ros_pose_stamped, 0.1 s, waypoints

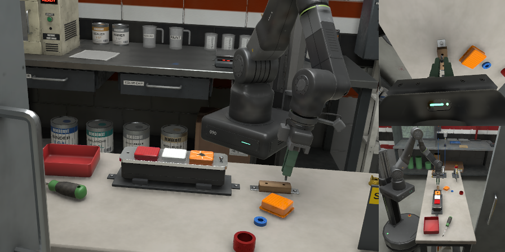R 369 292 61, 8 -12 -99, 83 55 0, 10. Base. Camera 1318 695 546, -75 -56 -36, -62 79 5
pose: {position: {x: 0.3694, y: 0.2923, z: 0.0606}, orientation: {x: 0.472, y: 0.879, z: -0.034, w: 0.062}}
gripper: {position: 0.0096}
base: {forward: 0.0000, left: 0.0000, turn_left: 0.000}

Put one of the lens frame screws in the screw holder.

pose: {position: {x: 0.3705, y: 0.2915, z: 0.0604}, orientation: {x: 0.472, y: 0.879, z: -0.034, w: 0.062}}
gripper: {position: 0.0073}
base: {forward: 0.0004, left: -0.0007, turn_left: 0.000}
